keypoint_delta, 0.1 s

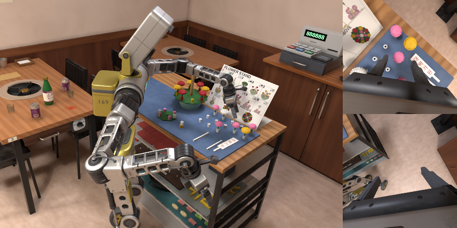R 163 781 795, 38 91 20, 46 0 -89, 110. L 436 858 1512, 40 91 -13, -31 0 -95, 62. Base. Camera 1000, 4 51 86, 100 -7 0

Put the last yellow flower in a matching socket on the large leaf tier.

R500500500 L532510461518500514491500520 B500500500
